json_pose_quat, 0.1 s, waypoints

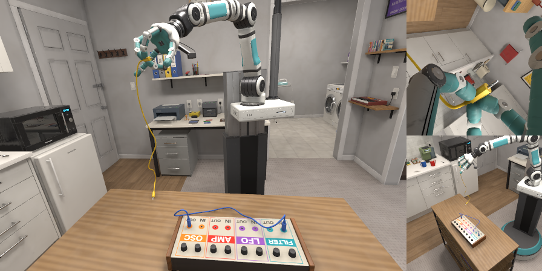R 554 -506 542, 58 -59 -56, 29 -49 82, 7, tips 0 -11 132, 89 -29 145, 7 10 132, -7 9 132, -89 -29 145. Base. Camera 1172 -397 505, -94 7 -33, 10 99 -7
{"arm": {"position": [0.554, -0.506, 0.542], "rotation": [0.420, 0.839, 0.275, 0.209], "gripper": 0.007, "thumb": [0.000, -0.011, 0.132], "index": [0.089, -0.029, 0.145], "middle": [0.007, 0.010, 0.132], "ring": [-0.007, 0.009, 0.132], "little": [-0.089, -0.029, 0.145]}, "base": [0.000, 0.000, 0.000]}

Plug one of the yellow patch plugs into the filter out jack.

{"arm": {"position": [0.571, -0.487, 0.523], "rotation": [0.400, 0.835, 0.325, 0.194], "gripper": 0.000, "thumb": [0.000, 0.002, 0.120], "index": [0.090, -0.029, 0.145], "middle": [-0.001, -0.003, 0.120], "ring": [0.002, -0.002, 0.122], "little": [-0.090, -0.029, 0.145]}}
